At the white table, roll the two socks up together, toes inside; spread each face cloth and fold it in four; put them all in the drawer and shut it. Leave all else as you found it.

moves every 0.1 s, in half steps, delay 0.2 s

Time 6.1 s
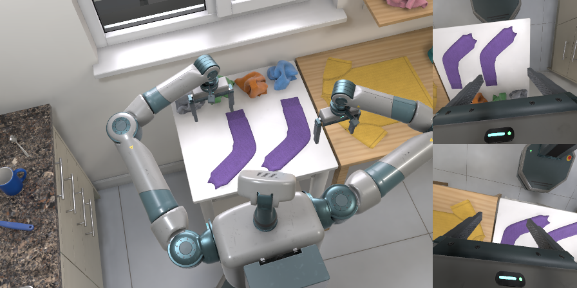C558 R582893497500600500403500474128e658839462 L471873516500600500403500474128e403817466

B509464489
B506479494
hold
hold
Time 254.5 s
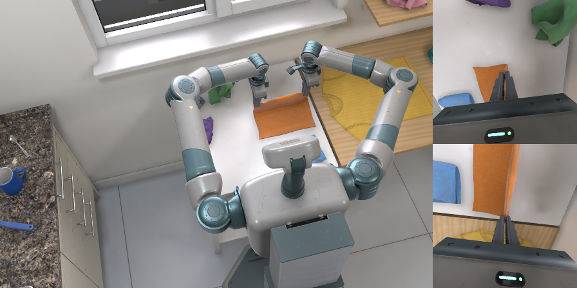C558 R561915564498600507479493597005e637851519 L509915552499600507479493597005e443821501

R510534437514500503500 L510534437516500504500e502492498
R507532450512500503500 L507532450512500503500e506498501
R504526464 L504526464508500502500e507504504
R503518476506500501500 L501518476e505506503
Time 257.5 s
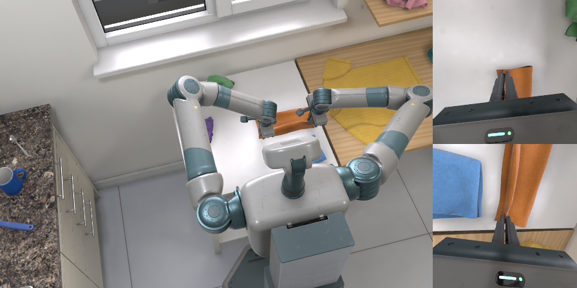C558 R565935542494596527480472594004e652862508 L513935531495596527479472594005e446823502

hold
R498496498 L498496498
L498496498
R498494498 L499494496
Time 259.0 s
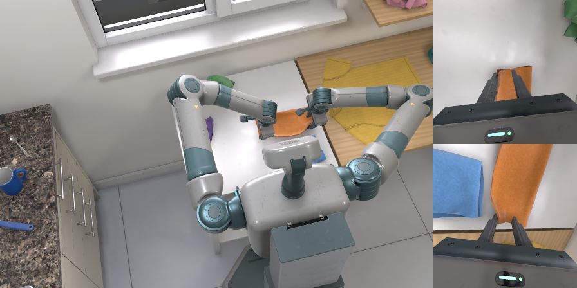C558 R565934541495596527480473594040e652861508 L513934530494596527479473594040e447821501

R500440484500508502500 L496434483500498498500
R496440489500518502500 L489426483499494494500
R489450493497530503500 L476426488498490489500
R482460500495538503500e470480526 L463432490497486487500
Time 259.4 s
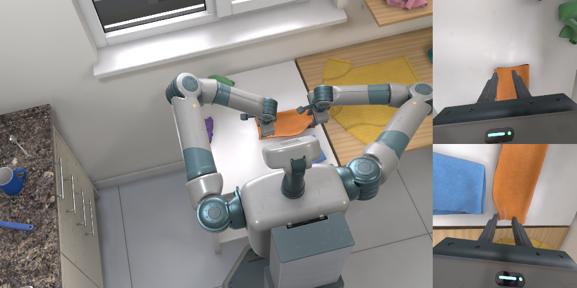C558 R565927540494596527480473594040e653858508 L513927528495596527479472594040e445816500

R474468504495542503500 L451442491497486487500
R468474505495544503500 L443448491497486487500
R464478506495544503500 L434454491497486485500e412480455
R459482507495544503500 L430458490497484485500
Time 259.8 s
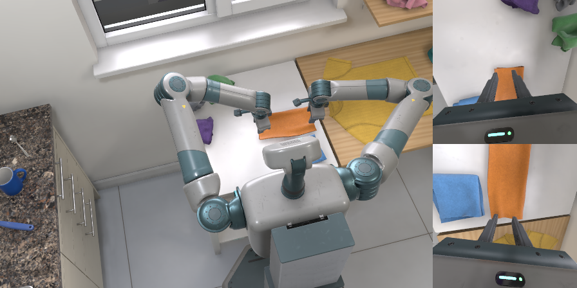C558 R563920539497597526499474597040e649855511 L508916527499597526471475592040e435810495

R456486506497544503500 L428460492497484485500
R454488506497544503500 L428464492497484485500
R454492504497544503500 L432466493499486487500
R452494504497544503500 L436466494499484487500
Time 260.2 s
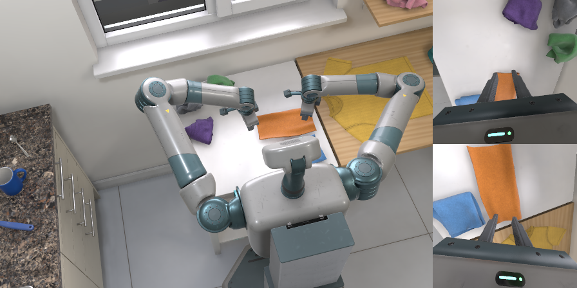C558 R557917541502597523523477595040e640854517 L497909526505597525462479590040e421807487

R452496502497544503500 L440468495500484490500
R451498499498544502500 L443468497502484492500
R451500499496544499500 L445470498503484495500e458492458
R448502496496544499500 L447470498503484497500
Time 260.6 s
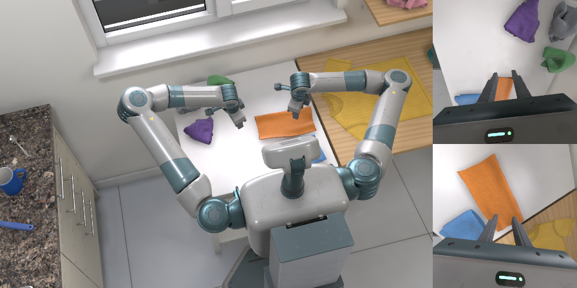C558 R550916542505598520547480586040e631855522 L487903525510596525453483586040e407807478

R446504496496544499500e424494526 L447472498503482497500
R442506495498544500500e427482524 L447472498503482497500
R438508494498544500500e421478523 L447474498503482497500
R436510492498544500500 L449474499503482497500
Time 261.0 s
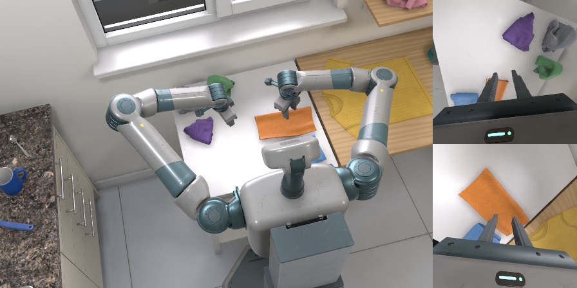C558 R541917542510598516567482572040e619856526 L478899525510596527444483581040e400805471

R432512491498544500500e416490518 L451476501503482497500
R430514490498544500500e414486515 L452478502505482497500
R428516490498544500500e417492512 L452480502505482497500
R428518490498544500500e418506508 L454482502505484497500
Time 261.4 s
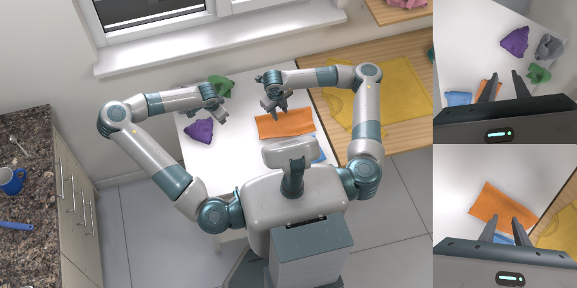C558 R531919541514598511583482554040e606853530 L469895526510595530436483575040e394805464

R435518489498538500500e423512505 L461484501502486498500
R445518490498532500500 L469488501502488498500
R459512493500524502500 L477492501502490498500
R473508494500516502500 L485494501
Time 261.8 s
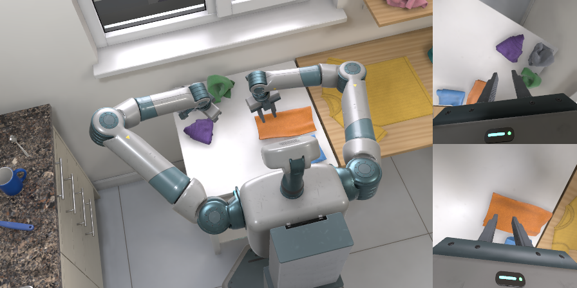C558 R519922540517598506593482532040e593853532 L462892526509594533429483568040e389805458

hold
hold
hold
hold
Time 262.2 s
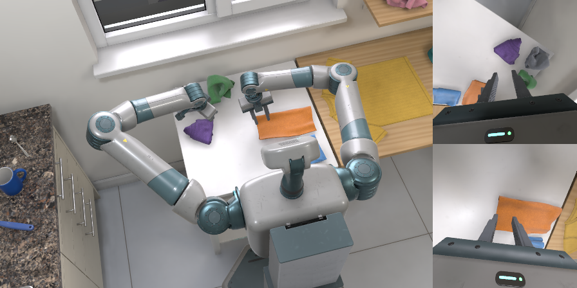C558 R513924539517598504596482522040e587854532 L458891527508594534426483565040e387805455

hold
hold
R504498499 L506498499
hold
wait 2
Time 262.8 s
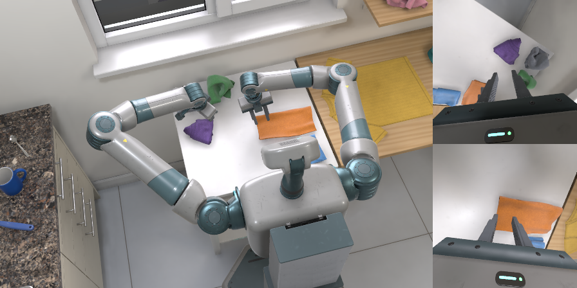C558 R513924539517598504596483521040e587854532 L458891527508594534426483565040e387805455

hold
R500504498
R498514498
R495532495
R494546492
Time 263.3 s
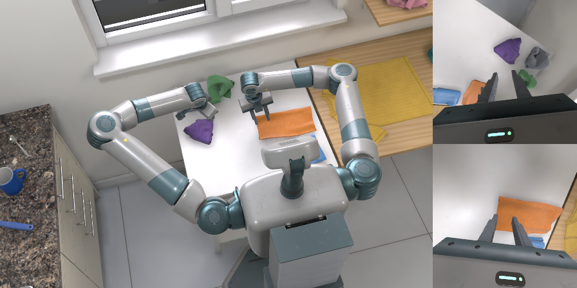C558 R513924539517598504596483521040e587854532 L459891527508594534426483565040e387805456

R494558492
R497560495
R498550498
R500536498
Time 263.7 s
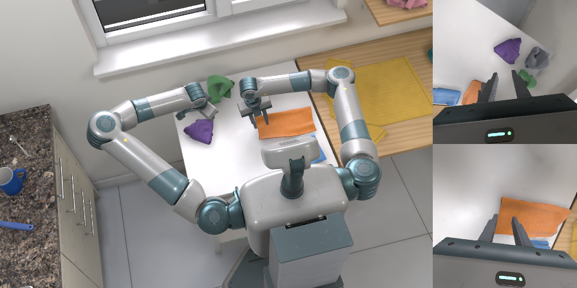C558 R512932538517598503596483521040e586858532 L459891527508594534426483565040e387805456

R500518498
hold
hold
hold
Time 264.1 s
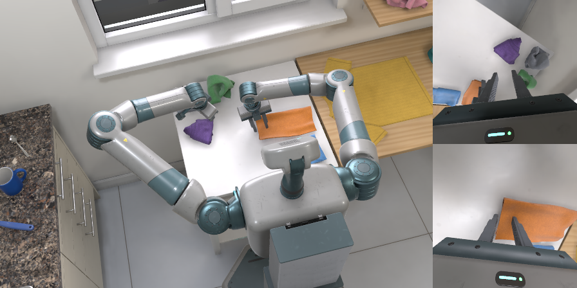C558 R512937538517598504596483521040e585862531 L459891527508594534426483565040e387805456

R502504498500500500495
hold
R502504498500500498495
hold
R502502498500500500495
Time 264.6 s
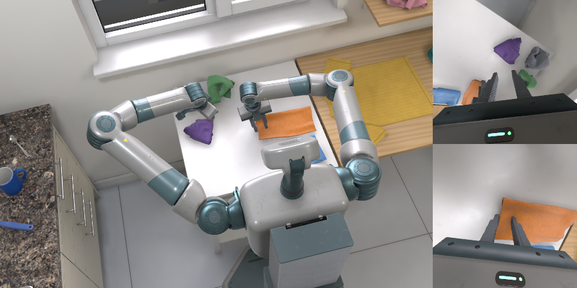C558 R512937538517599504596483521035e585862531 L459891527508594534426483565040e387805456

hold
R502502498500500500495
L502496498
R503502497500500500495
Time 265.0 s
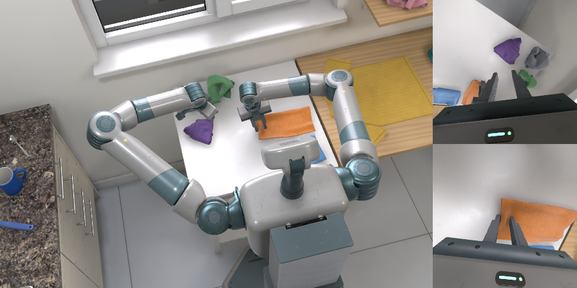C558 R512937538517598504596483521027e585862531 L459891527508594534426483565040e387805456

hold
R503502497500500502495
hold
R500502498500500500495
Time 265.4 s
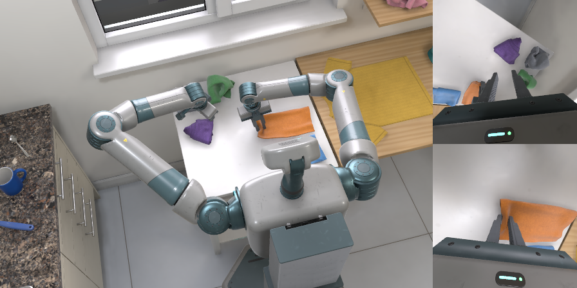C558 R512937538517598504596482521019e585862531 L459891527508594534426483565040e387805456

hold
R500502498500500500496
hold
hold
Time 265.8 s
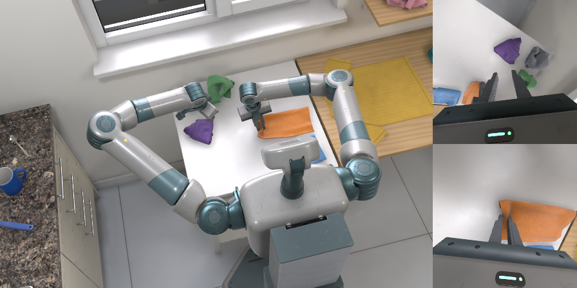C558 R512937538518598504596482521013e585862531 L459891527508594534426483565040e387805456

hold
R500502498500500502497
hold
R500500498500500502497
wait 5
R502496498
R502488498499502504500
R504474499499502506497
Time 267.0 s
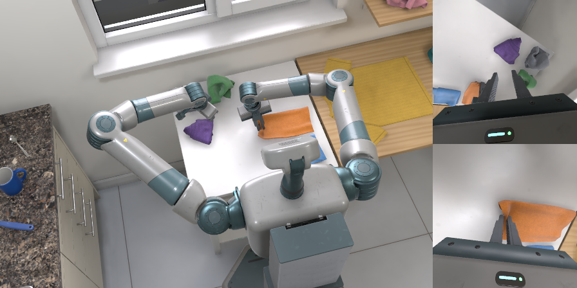C558 R512937538517598504596482521010e585862531 L459891527508594534426483565040e387805456

R509460498498502510500
R518444500497502514500
R528432502496502516500
R540426505496502520500
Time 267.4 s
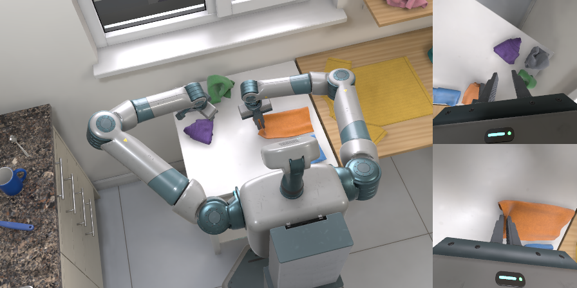C558 R512934538515599503597485521008e587861531 L459891527508594534426483565040e387805456

R550430507496502520497
R560442507495502521505
R568454509495500523505
R573470510495500523500
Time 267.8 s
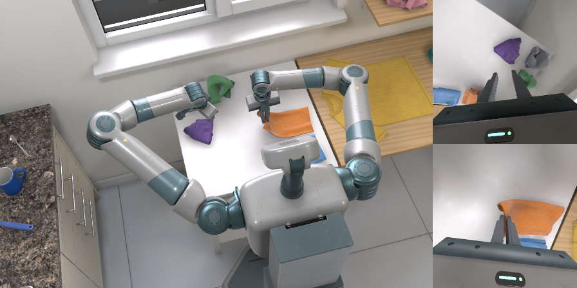C558 R518923539505600501598495520007e599857531 L459891527508594534426483565040e387805456

R579482512494500525500
R581490512494500525500
R581494512495500523500
R581498512495500523500
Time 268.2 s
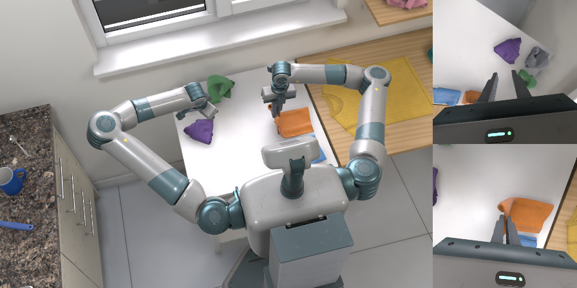C558 R529917541492600499598508520007e618856527 L459891527508594534426483565040e387805456

R579506512495500521500
R577520511495500521500
R571532512496500520500
R559538511496500518500
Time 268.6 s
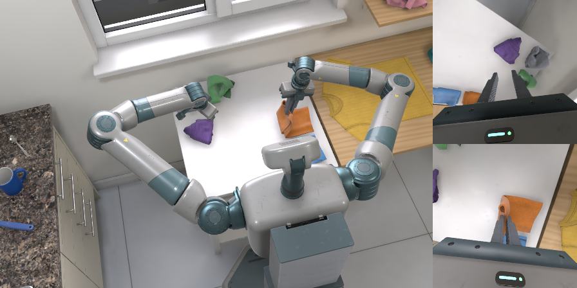C558 R542917543479598496596521519007e637859519 L459891527508594534426483565040e387805456

R547536509497500514500
R532526505
R520518502499500506500
R510510500
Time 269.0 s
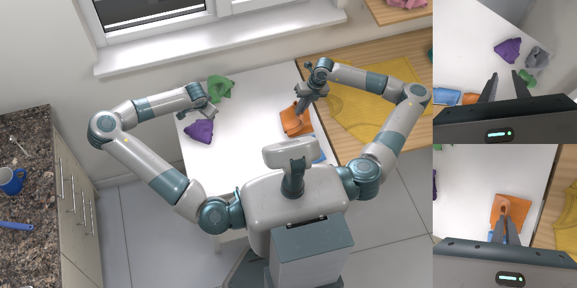C558 R553923545469595493593532519007e649863510 L459891527508594534426483565040e387805456

hold
hold
hold
hold
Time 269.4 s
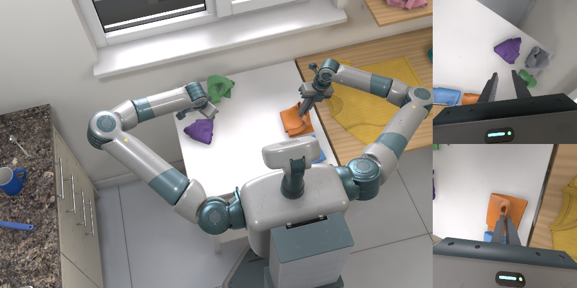C558 R555925546467594493592534519007e652864508 L459891527508594534426483565040e387805456

hold
R499498496
R497498495
hold
R498498498
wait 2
R502500498501500504500
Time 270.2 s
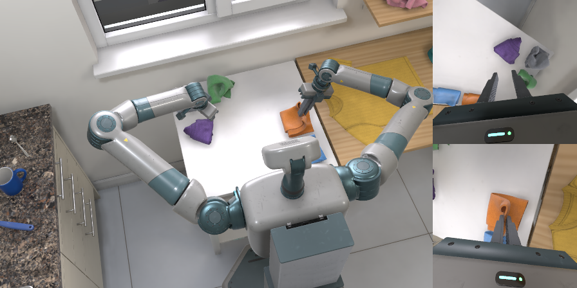C558 R555925545467594493592534519007e651864508 L459891527508594534426483565040e387805456

R506504499500500508500
R512514501499500514500e523508479
R518522500496500520500e531512470
R520528501494500525500
R516528502494500525500
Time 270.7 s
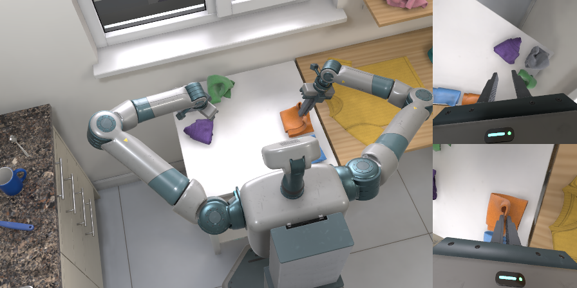C558 R556926546463593493591537519007e653865506 L459891527508594534426483565040e387805456

R512524501497502522500
R506516499498502516500
R502508498
R500502498499500504500
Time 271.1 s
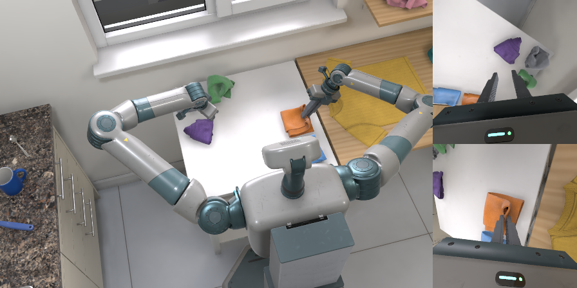C558 R559931546452587490585550517007e659868501 L459891527508594534426483565040e387805456

hold
hold
hold
R500498498500500500538
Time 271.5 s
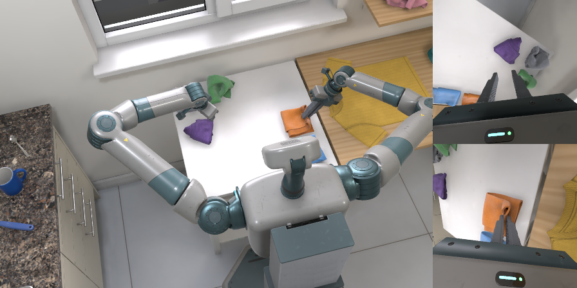C558 R559932546448585490583553517007e660869499 L459891527508594534426483565040e387805456

hold
R502494498
R504492499
R506490499
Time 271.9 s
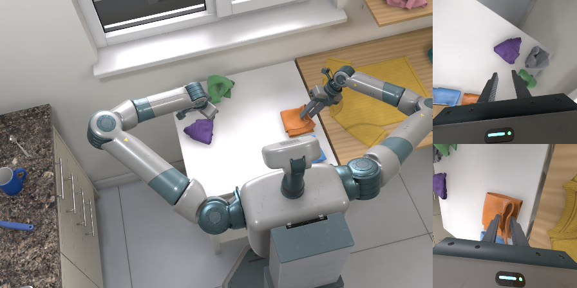C558 R559932546448585490583553517044e660869499 L459891527508594534426483565040e387805456

R506490499
hold
R502494498
hold
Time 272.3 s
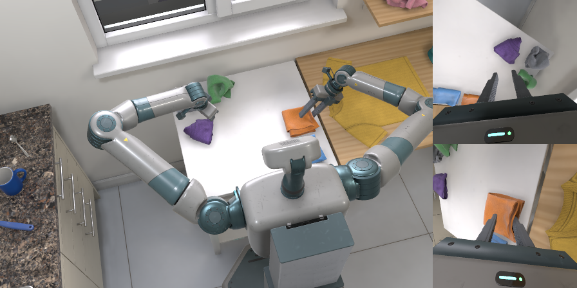C558 R560931546448585490583553517045e660868499 L459891527508594534426483565040e387805456

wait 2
R504494499
R508488500
R518478502500500498500
R522466503501498494500
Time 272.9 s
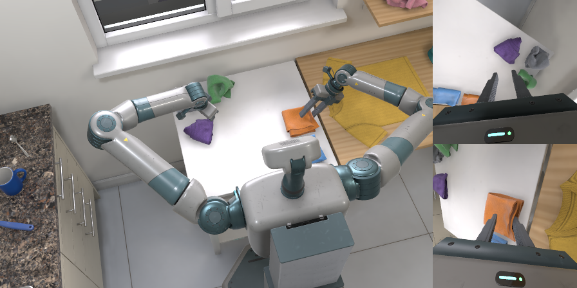C558 R560931546448585490583553517045e661868499 L459891527508594534426483565040e387805456

R521448505502496490500
R513434507503492486500
R497428512504490482500
R480428516504486480500
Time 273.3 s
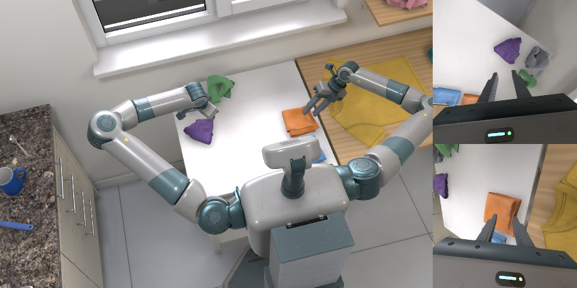C558 R564926547450586490584551517045e662866498 L459891527508594534426483565040e387805456

R469440518504488480500
R466454515504490484500
R473470510502492490500
R480480506
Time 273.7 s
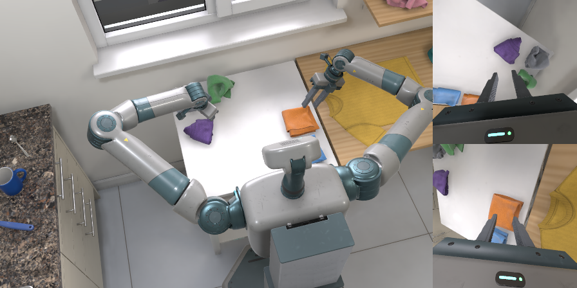C558 R562915550459591489588542524045e656861505 L459891527508594534426483565040e387805456

R489488502502498498500
hold
hold
hold
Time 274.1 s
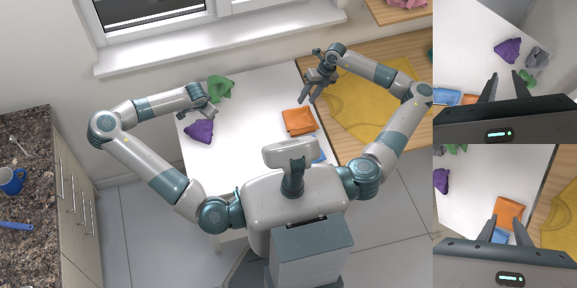C558 R558911551464593488588538527045e651859509 L459891527508594534426483565040e387805456

hold
R494498499502498498495
R485496501505496497500
R469494503511492496500
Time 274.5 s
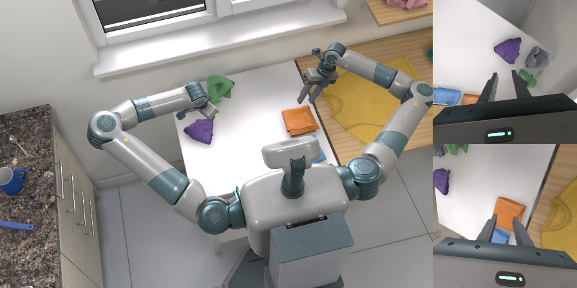C558 R558911551464593489588538528043e651859509 L459891527508594534426483565040e387805456

R453492508517488496500
R434490512526484496500
R416490516532480493500
R405490520537478492500e426488547
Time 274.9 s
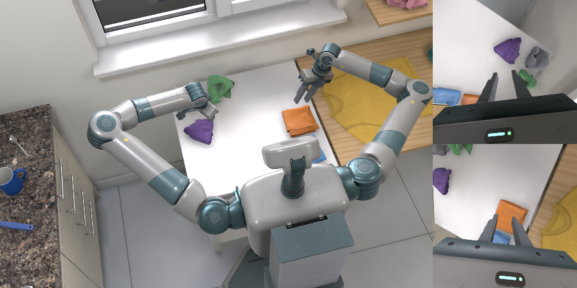C558 R553910552466594493588534534040e648858511 L459891527508594534426483565040e387805456

R401492523539476492500e422490546
R400492526539476492500e420490543
R402492527539476492500e417494541
R401494529539476492500e415494538
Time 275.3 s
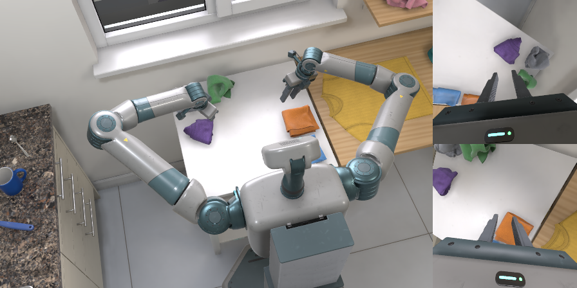C558 R538909556470595508584522550040e638857518 L459891527508594534426483565040e387805456

R401496529539478492500
R399498530532486495500
R396502532523496497500
R396510532513508499500
